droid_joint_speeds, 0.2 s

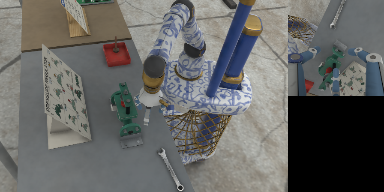R joints -50 29 30 76 -14 79 51, 239 472 242, 0 0 -100, 89 46 0, 77, tips 0 -53 146, 37 21 144, -38 22 145. Torso joints 528. Base. Camera 221 1095 1063, 4 -65 -76, -99 -14 7

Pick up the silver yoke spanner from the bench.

[-0.12, 0.23, 0.34, -0.12, -0.28, 0.01, -1.40, 0.59, 0.000, 0.030, -0.007, -0.035, -0.020, -0.033, 0.035, -0.019, -0.036, 0.000, 0.000, 0.000, 0.00]
